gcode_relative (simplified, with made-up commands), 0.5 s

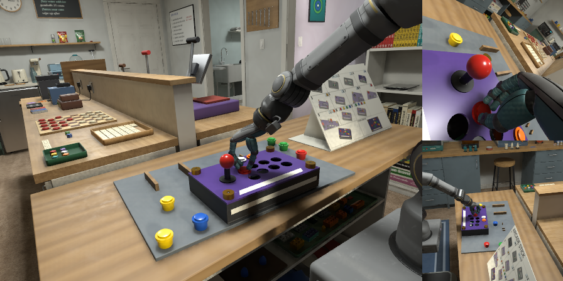R 437 123 84, 1 0 -100, 89 46 1, 14, tips 13 26 104, 20 53 106, 5 51 103. Base. Camera -61 498 358, 82 -47 -31, -51 -86 -6

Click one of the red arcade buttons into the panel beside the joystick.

G91 G1 X0.9 Y1.8 Z29.0 A0.0 B0.0 C0.0 S34.6
M100 (thumb) -0.4 -11.4 -0.6
M100 (index) 0.0 10.9 -1.1
M100 (middle) 0.8 15.2 1.4
